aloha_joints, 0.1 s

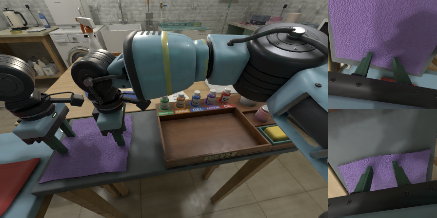R joints 141 -1 -99 82 -72 83 -10, 482 82 20, 0 1 -100, -100 -1 0, 45. L joints 130 52 -85 112 97 -97 -29, 485 244 19, -1 0 -100, -100 -1 1, 46. Torso joints 281. Base. Head -9 42. Camera 234 -13 338, 73 -11 -67, -15 -99 0
[2.264, 0.906, -1.489, 1.960, 1.685, -1.693, -0.498, 0.42, 2.465, -0.014, -1.729, 1.438, -1.262, 1.446, -0.172, 0.40, 0.281, 0.000, 0.000, 0.000, -0.153, 0.734]

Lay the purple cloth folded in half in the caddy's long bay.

[2.260, 0.907, -1.491, 1.961, 1.681, -1.690, -0.498, 0.42, 2.462, -0.014, -1.731, 1.439, -1.265, 1.443, -0.171, 0.40, 0.281, 0.000, 0.000, 0.000, -0.153, 0.734]
